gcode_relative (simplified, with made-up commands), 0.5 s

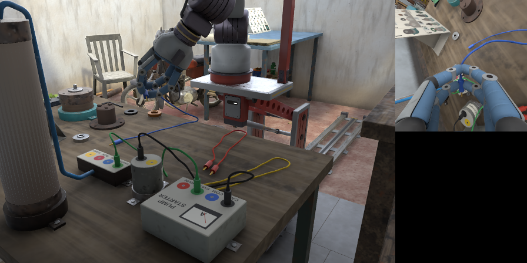R 845 117 188, 27 -57 -77, -74 39 -55, 0, tips 19 -4 146, 18 5 148, -18 10 145, -18 -11 146. Camera 1405 703 395, -73 -57 -38, -61 80 -1

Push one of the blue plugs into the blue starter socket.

G91 G1 X28.9 Y56.6 Z15.6 A-13.8 B-0.2 C15.5 S0.0
